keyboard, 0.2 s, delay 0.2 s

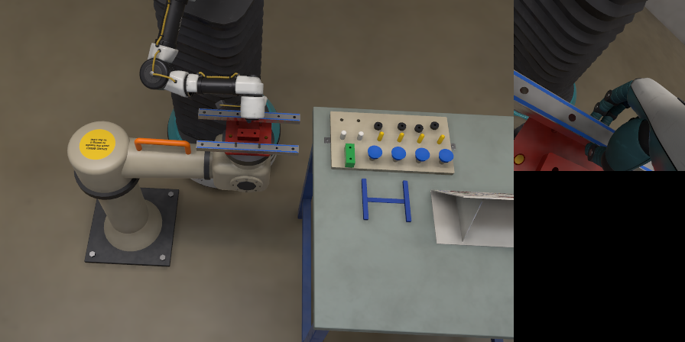R 9 1592 1072, -2 100 0, 8 0 100, 24, tips 13 28 124, 23 66 125, 6 67 125, -10 43 56, -22 41 51. Base. Camera 2524, 2 88 47, 100 -2 0

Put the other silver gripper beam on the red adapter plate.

> x15
